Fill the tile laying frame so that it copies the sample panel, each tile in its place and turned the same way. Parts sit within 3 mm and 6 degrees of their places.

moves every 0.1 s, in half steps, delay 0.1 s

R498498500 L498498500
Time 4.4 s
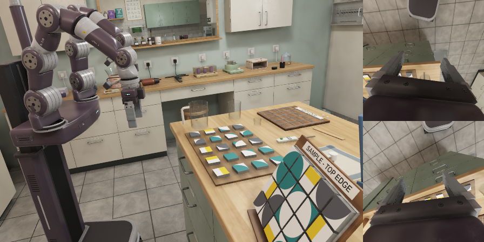C522 R448583472499600500504500600094e391488483 L432571548500600500505500600094e378481575

R498492500 L498492500
R498478502e500482500 L498480500e498482500
R498464502e500466500 L496466502e500464500
R498462502e502458500 L496462502e502458500
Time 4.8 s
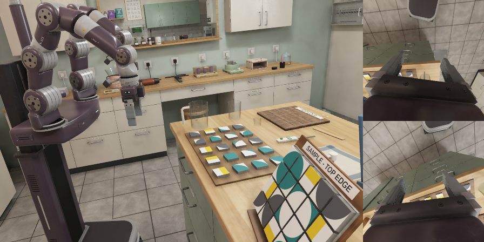C522 R448580472499600500504500600094e391487483 L432568548500600500505500600094e378480576

R498470500e502468500 L498470502e502468500
hold
L498496500
hold
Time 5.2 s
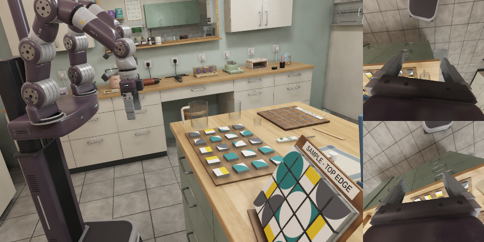C522 R448576472499600500504500600094e392480483 L432564548500600500505500600094e378473575

hold
hold
B501501498
B502502492
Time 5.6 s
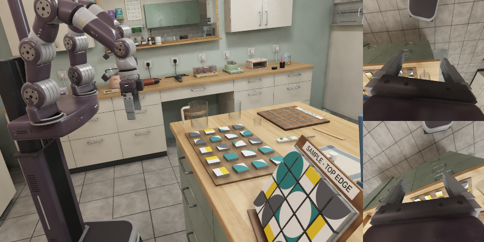C522 R448576472499600500504500600094e391480483 L432564548500600500505500600094e378473575

B504504484
R498498502 B507507476
B510510469
B512512461
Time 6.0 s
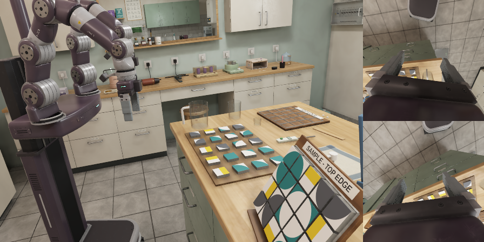C522 R446576469499600500509500600094e391480482 L434563545500600500510500600094e381473576

B514513453
B516515447
B518517441
B520518434
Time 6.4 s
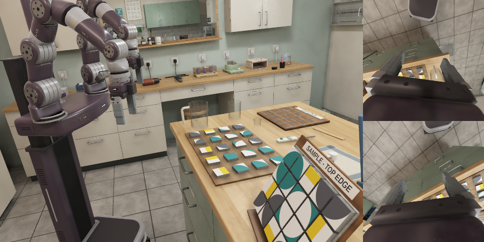C522 R442576461499600500523500597094e389480482 L441563538500600500524500597094e392473576

B522519429
B523521425
B525522421
B526523418
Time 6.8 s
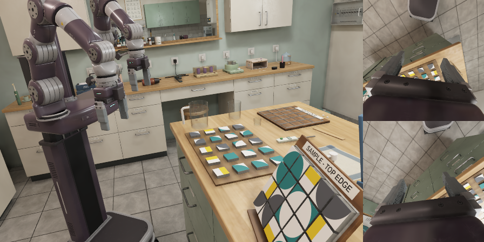C522 R434576450499600500543500590094e387480482 L449564525500600500543500590094e408473573

B526523416
B526524414
B527524413
B527524413
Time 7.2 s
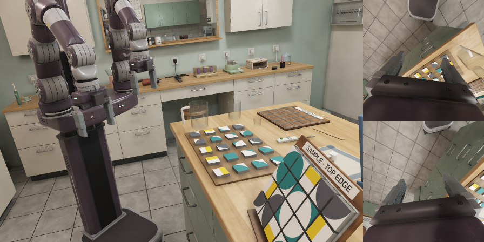C522 R422576439500600501563500577094e384480482 L455564509500600500564500577094e427473565

B527523414
B526523416
B526523418
B525522421
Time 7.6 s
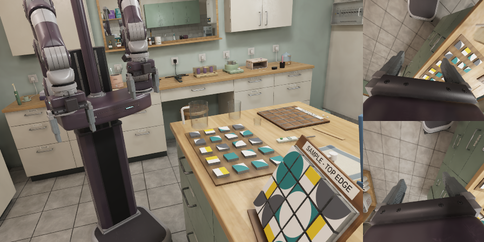C522 R407576432500600501581500559094e381480483 L457564491500600500581500559094e443473552

B523521425
B521519429
B520518434
B519517440
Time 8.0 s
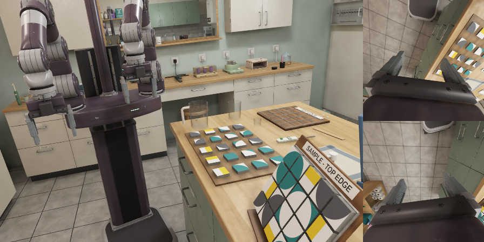C522 R394576429500600501591500541094e379480484 L455564476500600500592500540094e455473539

B517516446
B514513454
B512511461
B509509468
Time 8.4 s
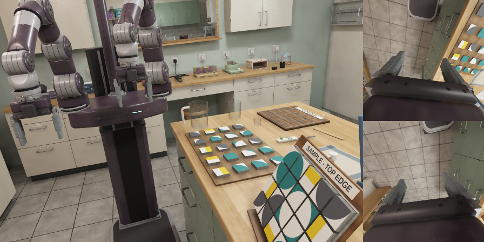C522 R384576428500600501596500527094e377480485 L452564466500600500597500526094e461473527

B507507475
B505505484
B503503492
hold
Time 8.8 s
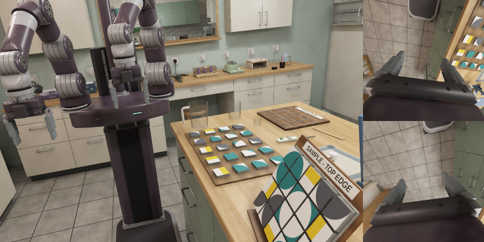C522 R380576429500600501598500520094e376480486 L449563462500600500598500519094e463473521

hold
hold
B500501501
B497508507
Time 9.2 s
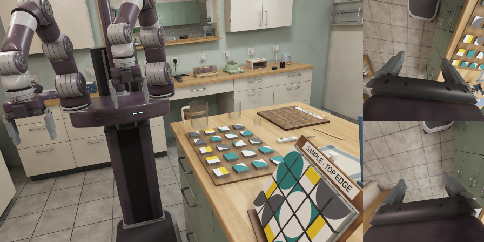C522 R379576429500600501598500520094e377480486 L449563462500600500598500519094e463473521

B495514513
B495514512
hold
hold
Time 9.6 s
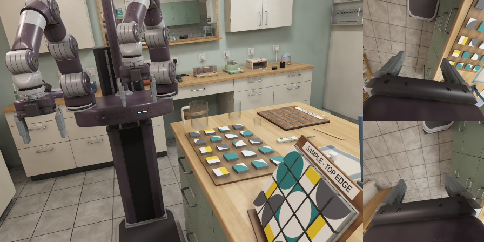C522 R388575430500600501597500523094e382480487 L457563466500600499598500522094e468473524

hold
hold
hold
hold
